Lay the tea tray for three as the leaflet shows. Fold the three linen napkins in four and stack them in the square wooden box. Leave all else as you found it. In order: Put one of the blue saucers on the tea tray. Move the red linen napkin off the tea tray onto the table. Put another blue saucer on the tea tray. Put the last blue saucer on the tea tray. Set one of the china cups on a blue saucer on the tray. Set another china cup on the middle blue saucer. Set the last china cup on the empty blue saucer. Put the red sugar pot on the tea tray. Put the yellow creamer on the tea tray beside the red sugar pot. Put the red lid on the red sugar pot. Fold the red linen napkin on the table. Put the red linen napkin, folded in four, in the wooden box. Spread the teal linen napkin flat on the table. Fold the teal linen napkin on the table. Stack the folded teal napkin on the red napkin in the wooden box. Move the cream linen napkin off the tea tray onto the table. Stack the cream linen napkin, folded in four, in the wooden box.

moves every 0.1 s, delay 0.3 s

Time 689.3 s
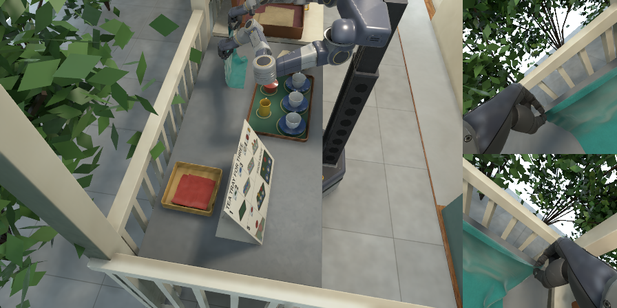C555 R494765651485599503403484518000t515540623i518551624m507545563r490543555l478542550e593738686 L482766590484599501597516483000t515460623i516445624m507455563r490457556l478458551e527714505

R484515502 L484516501500500501500
R485514502 L485515501e499505508
R487513503501500501500e492500496 L486513501e499504507
R491510502 L490509500e500504506
R494505501500500501500 L494506500e500503504
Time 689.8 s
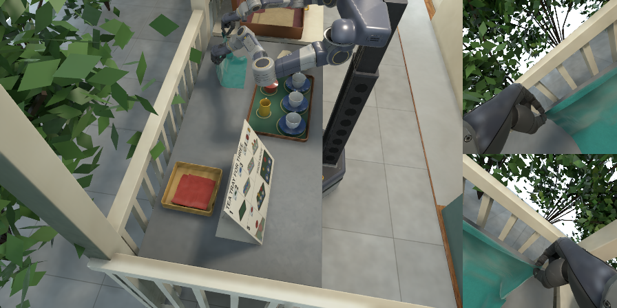C555 R484774653484599503403484518000t516540623i518551624m507545563r490543555l478542550e588740682 L472775591483599501597517483000t516460623i516445624m507455563r490457556l478458551e527718509

L498502501501500501500
Lt499502502i499498502m500501512r500503510l501503509
Lt500501502i500499502
Lt500499501i500501501
Lt500499500i500503500r500500503
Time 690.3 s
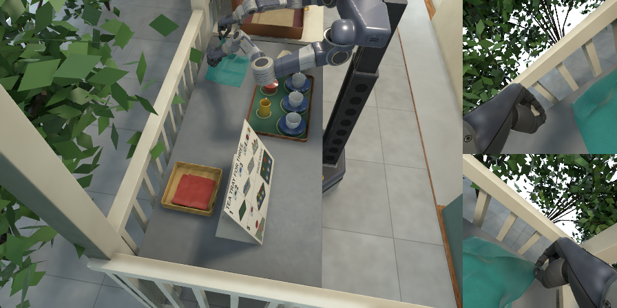C555 R482776653483599503403483518000t515540623i518551624m507545563r490543555l478542550e587740682 L470777591482598502597518483000t515459623i516446624m507456565r490458558l478459552e527719510

Lt501495498i501506498m500500499r500499500l500499500
Lt501490497i502510497m500500497r500500497l500500497
Lt501491497r500500497l501500497
Lt500496499i500504499m500500497r500500497l501500497
Lt500496499m500500497r500500497l501500498
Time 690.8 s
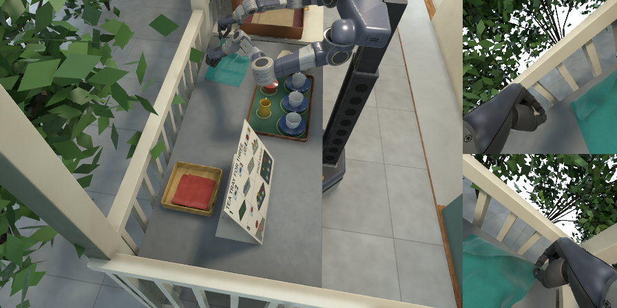C555 R482776653483599503403483518000t515540623i518551624m507545563r490543555l478542550e587740682 L470777591482598502597518483000t515458624i517448626m507456572r490460564l479461558e527719510

Lt500497499m500500497r500499498l500499498
L502500499i501503499
R501497500 L503503499t500499499i500501499m500500501r500500501l500500501
R502495500 L505506500t500505500i500495500m500500504r500500503l500501503
R503492500 L508510501t500510500i499491500m499500505r500500504l500502503
R504489500 L511513502500500499500t500507500i499493500l500501503
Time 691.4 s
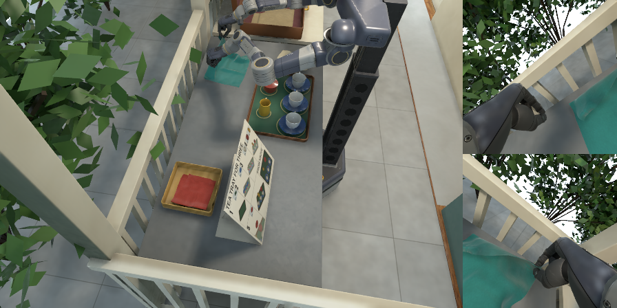C555 R482776653483599503403483518000t515540623i518551624m507545563r490543555l478542550e587740682 L470778591482598502597518483000t515459624i517447626m507456569r490459561l479460555e527719510

R504487500500500499500 L512514502t500511500i499489500m500500502r500500502
R504488500 L512514504t500505500i499495500
R504490499500500499500 L510514506500500499500t500510500i499490500r500501501l500499501e500505509
R503491500500500499500 L509513509t500505500i499495500
R503491500500500499500 L508511512500500499500t500508500i500492500
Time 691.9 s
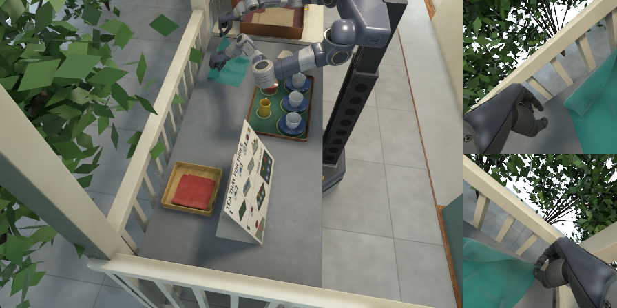C555 R484770653484599503403484518000t515540623i518551624m507545563r490543555l478542550e587738683 L476786593483599502597517483011t515471624i515435625m506456574r490459565l479462559e529724511

R504492499 L508510513t500504500i500496500
R503493499500500499500 L507509513t500505500i500495500
R503494500 L506508511500500500500t500504500i500496500
L504505508
R502497499 L503502505500500499500i500499500
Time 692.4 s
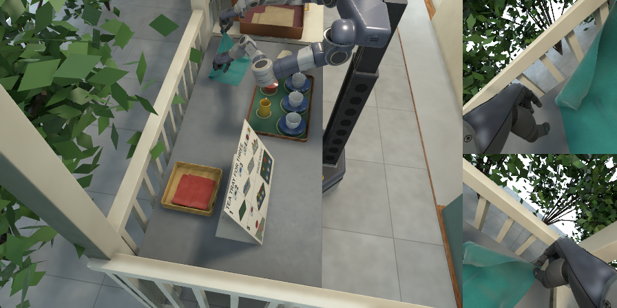C555 R485766654486599503403486518000t515540623i518551624m507545563r490543555l478542550e586736684 L479791599485599501597515483023t515479624i515426626m507456574r490460566l478461560e529727518

hold
hold
L501499499
hold
hold
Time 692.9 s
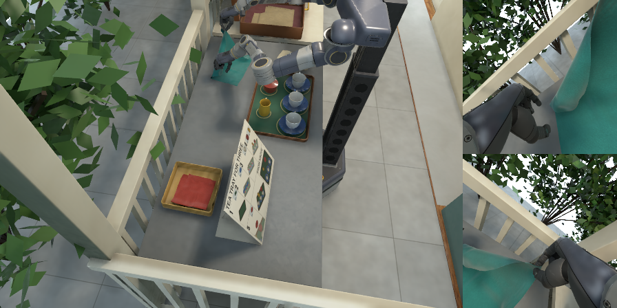C555 R485765654486599503403486518000t515540623i518551624m507545563r490543555l478542550e586735684 L480793602486599501598514483027t515482624i515424626m507456574r490460566l478461560e529728521

hold
hold
hold
hold
hold
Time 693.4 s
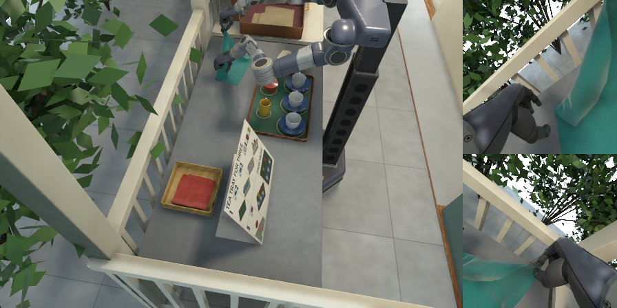C555 R485765654486599503403486518000t515540623i518551624m507545563r490543555l478542550e586735684 L480793602486599501598514483027t515482624i515424626m507456574r490460566l478461560e529728521

hold
R501502501
R501505504500501500500
R501509507500502500500e503502500
R501513509500503501500e504503500
R501516511500504501500
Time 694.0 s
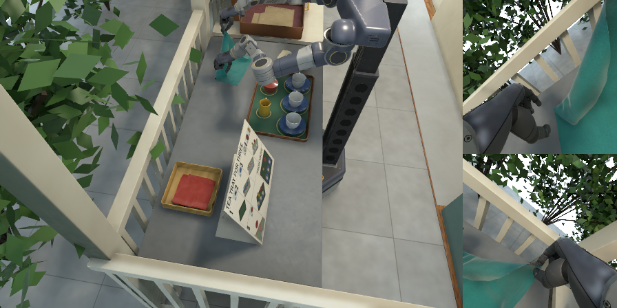C555 R485767655486599503403486519000t515540623i518551624m507545563r490543555l478542550e587736684 L480793602486599501598514483027t515482624i515424626m507456574r490460566l478461560e529728521

R501517513500504501500
R501516513500503501500
R502516511500503501500
R505515510501503501500 L500500499500501500500
R509513507501503500500 L498500498500502500500
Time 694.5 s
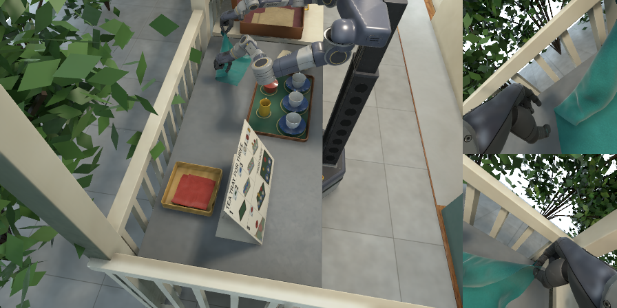C555 R485775661485599504404485525000t515540623i518551624m507545563r490543555l478542550e591740684 L480793602486599501598514483027t515482624i515424626m507456574r490460566l478461560e529728521

R514510502500503501500 L496500497500502499500
R519509499500502501500 L495500497500503498500
R521508498501502501500e517509500 L494501497500504498500
R521508498 L494501497499504498500
R521509497500501501500 L494501498499504498500e498494501
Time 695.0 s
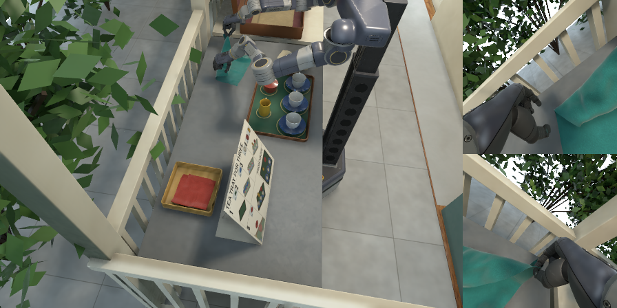C555 R491783665484599505406483530000t515540623i518551624m507545563r490543555l478542550e598746682 L479794602488599501597512479027t515482624i515424626m507456574r490460566l478461560e529728520

R520509496500501501500 L494500498500504498500
R519510495500502501500 L495500498500504498500
R519511494 L496501498500504498500
R519512494501501501500 L496501499500504498500
R519512494501501501500 L496501499499503498500
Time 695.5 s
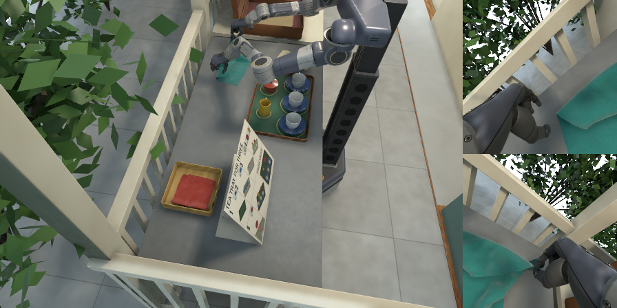C555 R502788663482598506407481533000t515540623i518551624m507545563r490543555l478542550e609752680 L475794601492600501596508472027t515482624i515424626m507456574r490460566l478461560e528726519

R519512494e518508492 L497500500499503499500
R518512495500501500500e518507492 L497500499500503499500
R518513495500501501500e518508490 L498500499500502499500
R517514495501501501500e519508490 L499500498
R517514495501501501500e518507490 L501499499500501500500
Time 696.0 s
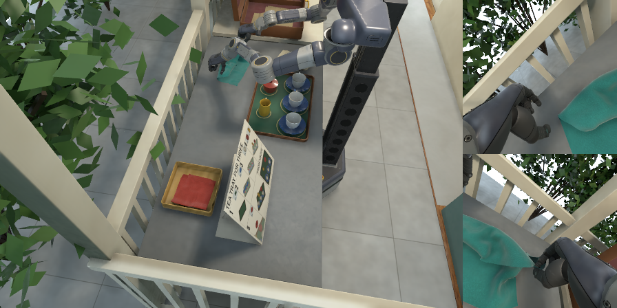C555 R512795660481598507408480534000t515540623i518551624m507545563r490543555l478542550e620758674 L473795601495600500594504465027t515482624i515424626m507456574r490460566l478461560e528725520

R517514495501501501500e518506490 L501499499
R516514495500501501500e517504491 L501500499500500500500
R514513495500501501500e514503492
R510509496
R507505497
